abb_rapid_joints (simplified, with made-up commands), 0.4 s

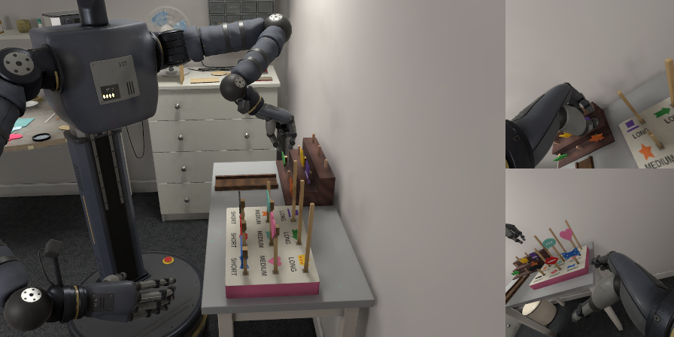R joints 41 44 -54 59 140 -65 -33, 545 -211 126, -39 80 -46, 88 47 8, 96, tips 15 -12 123, 21 106 124, 4 106 125, -13 107 122, -28 104 102. L joints 106 54 -121 130 45 -99 127, 474 303 246, 14 15 -98, -65 -73 -20, 5, tips 15 -32 125, 16 -62 126, 6 -43 74, -10 -40 66, -21 -39 59. Torso joints 676. Base. Camera 1164 -497 719, -64 62 -46, 70 71 -1
T_ROB_R: MoveAbsJ [41.3,44.4,-54.1,58.7,140.1,-65.0,-33.1], v10, fine, tool0;
T_ROB_R: g_MoveTo 96.0;
T_ROB_R: Set_thumb [15.0,-12.1,123.1];
T_ROB_R: Set_index [21.1,105.7,124.2];
T_ROB_R: Set_middle [4.0,106.3,125.3];
T_ROB_R: Set_ring [-12.5,106.7,121.6];
T_ROB_R: Set_little [-28.1,104.4,102.2];
T_ROB_L: MoveAbsJ [105.7,54.0,-121.5,130.4,45.3,-99.2,127.3], v10, fine, tool0;
T_ROB_L: g_MoveTo 5.3;
T_ROB_L: Set_thumb [14.7,-32.1,124.8];
T_ROB_L: Set_index [15.5,-61.7,125.9];
T_ROB_L: Set_middle [6.5,-43.1,73.9];
T_ROB_L: Set_ring [-10.0,-40.5,65.7];
T_ROB_L: Set_little [-21.2,-39.5,59.2];
Set_torso [675.8];
Set_base [0.0,0.0,0.0];

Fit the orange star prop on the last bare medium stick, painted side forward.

T_ROB_R: MoveAbsJ [41.3,44.4,-54.1,58.7,140.0,-64.9,-33.0], v10, fine, tool0;
T_ROB_L: MoveAbsJ [94.6,68.6,-124.2,132.8,27.4,-93.1,124.1], v300, fine, tool0;
T_ROB_L: Set_thumb [14.9,-32.1,124.9];
T_ROB_L: Set_index [15.4,-61.6,125.9];
T_ROB_L: Set_middle [6.5,-43.2,74.1];
T_ROB_L: Set_ring [-10.1,-40.4,64.9];
T_ROB_L: Set_little [-20.9,-39.5,59.3];
Set_base [-0.1,0.0,0.0];
